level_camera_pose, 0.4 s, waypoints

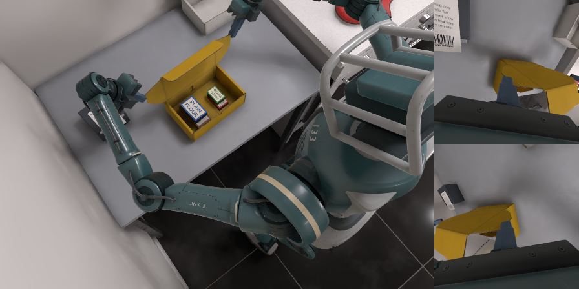R 58 930 728, -38 87 -31, 67 49 56, 0. L -227 930 487, 38 87 32, 66 -50 57, 0. Base. Camera 1121, 1 94 34, 100 -1 0
R514733432462587469567549556000 L443733372538587532566450557000 B500500500

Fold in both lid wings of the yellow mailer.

R517733427462587468566550556000 L447733369539586532566450556002
